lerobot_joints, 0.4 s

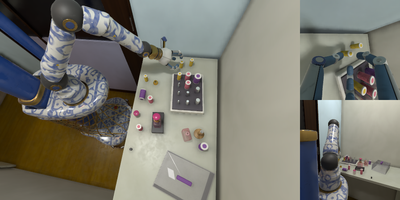R joints -21 36 -3 110 -3 -12 64, 644 202 90, 68 23 -70, 61 -71 36, 38, tips 0 -27 147, 24 14 147, -23 14 147. Torso joints 525. Base. Camera 578 -327 831, -11 35 -93, 99 3 -10
{"j1.pos": -21.4, "j2.pos": 36.4, "j3.pos": -2.7, "j4.pos": 109.9, "j5.pos": -2.6, "j6.pos": -11.8, "j7.pos": 64.0, "grip.pos": 27, "thumb_x.pos": 0.0, "thumb_y.pos": -27.1, "thumb_z.pos": 146.7, "index_x.pos": 23.6, "index_y.pos": 13.7, "index_z.pos": 146.9, "middle_x.pos": -23.3, "middle_y.pos": 13.7, "middle_z.pos": 147.0, "t1.pos": 525.5, "forward.pos": 0.0, "left.pos": 0.0, "turn_left.pos": 0.0}

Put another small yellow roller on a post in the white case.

{"j1.pos": -20.7, "j2.pos": 41.8, "j3.pos": -2.1, "j4.pos": 103.6, "j5.pos": -2.6, "j6.pos": -10.8, "j7.pos": 63.8, "grip.pos": 26, "thumb_x.pos": 0.0, "thumb_y.pos": -25.7, "thumb_z.pos": 146.7, "index_x.pos": 22.2, "index_y.pos": 12.8, "index_z.pos": 146.9, "middle_x.pos": -21.9, "middle_y.pos": 12.8, "middle_z.pos": 147.0, "t1.pos": 525.5, "forward.pos": 0.0, "left.pos": 0.0, "turn_left.pos": 0.0}
